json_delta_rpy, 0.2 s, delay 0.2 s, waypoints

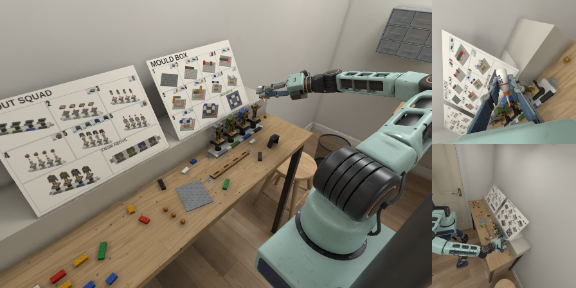R 560 -378 184, 85 36 -38, -8 -63 -77, 25. Base. Camera -35 394 635, 60 -51 -61, -64 -77 1

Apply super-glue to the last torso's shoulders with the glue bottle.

{"arm": {"position": {"x": -30.4, "y": -17.9, "z": -17.9}, "rotation": {"roll": 27.6, "pitch": 16.0, "yaw": -10.2}, "grip": 0.17}, "base": {"forward": 0.4, "left": -0.4, "turn_left": 0.0}}
